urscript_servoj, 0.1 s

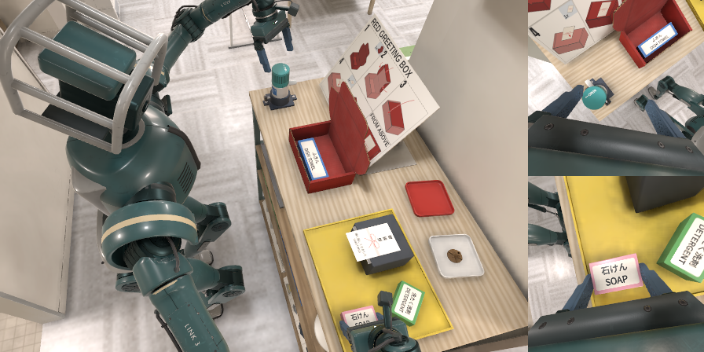R joints 52 70 -43 76 -78 94 -85, 456 -446 33, 3 43 -90, 100 -5 1, 77. L joints 85 60 -50 101 -82 106 -7, 459 289 227, 21 -26 -94, -77 -64 0, 110. Torso joints 338. Base. Camera 217 -519 878, 12 53 -84, 97 -25 -2
servoj([0.8996, 1.2247, -0.7544, 1.3252, -1.3698, 1.6465, -1.4822]) # right
rq_move(76) # right
servoj([1.4756, 1.0496, -0.8736, 1.7656, -1.4359, 1.8421, -0.1273]) # left
rq_move(0) # left
set_torso([0.338])
set_base([0.000, 0.000, 0.0000])

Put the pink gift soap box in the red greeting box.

servoj([0.9111, 1.2303, -0.7500, 1.3427, -1.3657, 1.6594, -1.4626]) # right
rq_move(98) # right
servoj([1.4752, 1.0508, -0.8731, 1.7662, -1.4353, 1.8417, -0.1277]) # left
set_base([0.000, 0.000, -0.0001])
